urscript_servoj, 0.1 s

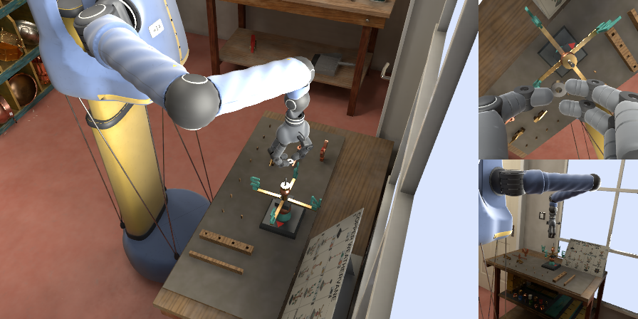R joints 103 40 -115 114 -73 3 -56, 679 -211 294, -3 -2 -100, -78 -63 4, 11, tips 0 -18 158, 15 18 160, -15 12 158. Torso joints 904. Base. Camera 887 -1278 1413, -24 65 -72, 95 32 -3
servoj([1.7956, 0.6916, -2.0090, 1.9907, -1.2659, 0.0565, -0.9816])
rq_move(237)
set_thumb([0.000, -0.018, 0.158])
set_index([0.015, 0.018, 0.160])
set_middle([-0.015, 0.012, 0.158])
set_torso([0.904])
set_base([0.000, 0.000, 0.0000])

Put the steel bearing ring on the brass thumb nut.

servoj([1.8499, 0.7317, -2.0794, 2.0126, -1.2366, 0.0733, -1.0413])
rq_move(255)
set_thumb([0.000, -0.014, 0.156])
set_index([0.015, 0.012, 0.157])
set_base([0.000, 0.000, -0.0003])
